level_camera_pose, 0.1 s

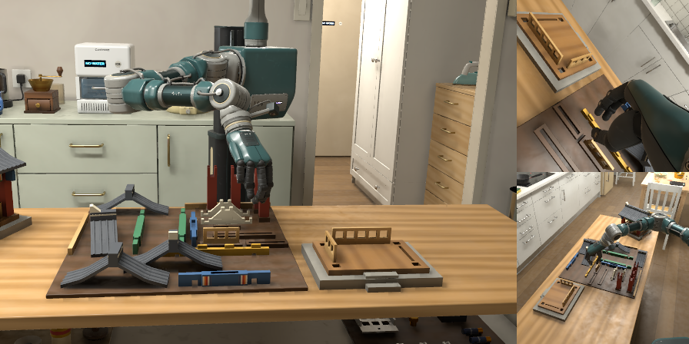R 3 355 1170, -2 100 0, 50 1 -87, 18, tips 15 30 125, 24 63 125, 6 63 125, -10 41 66, -21 39 60. Base. Camera 480, 1 25 97, 100 -3 0
R501589543498600500550501413018t500500500i500500500m500500500r500500500l500500500 B500500500

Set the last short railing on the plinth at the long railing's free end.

R500590541498600501550502413018 B501499501
